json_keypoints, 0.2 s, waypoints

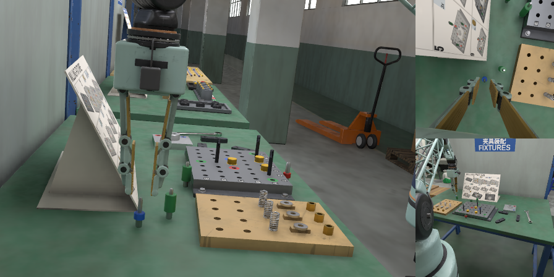R 951 469 78, 0 0 -100, -100 0 0, 32. Camera 944 1317 351, -12 -97 -22, -99 10 10
{"arm": {"points": [951.2, 469.2, 198.3, 977.4, 469.5, 78.3, 925.1, 469.4, 78.3]}}

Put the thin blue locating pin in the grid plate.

{"arm": {"points": [952.0, 468.7, 155.5, 978.0, 469.0, 35.5, 925.8, 469.0, 35.5]}}
